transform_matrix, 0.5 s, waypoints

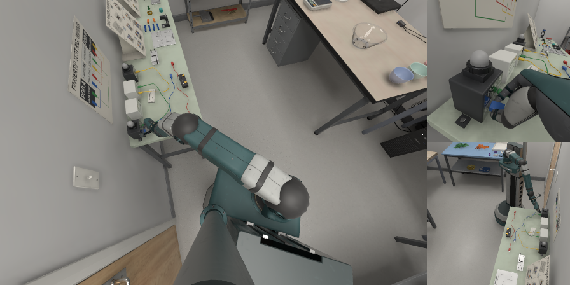R 273 712 43, -29 48 -83, 81 59 6, 3, tips 10 37 122, 15 64 126, 7 45 63. Base. Camera -4 187 894, 35 10 -93, 27 -96 0
matrix: -0.514 0.808 -0.288 0.273 0.654 0.586 0.478 0.712 0.555 0.058 -0.830 0.043; gripper: 0.003; thumb: 0.010 0.037 0.122; index: 0.015 0.064 0.126; middle: 0.007 0.045 0.063
base: 0.000 0.000 0.000

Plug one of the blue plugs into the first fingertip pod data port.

matrix: -0.518 0.803 -0.294 0.264 0.644 0.593 0.483 0.716 0.562 0.061 -0.825 0.041; gripper: 0.000; thumb: 0.018 0.064 0.110; index: 0.021 0.031 0.110
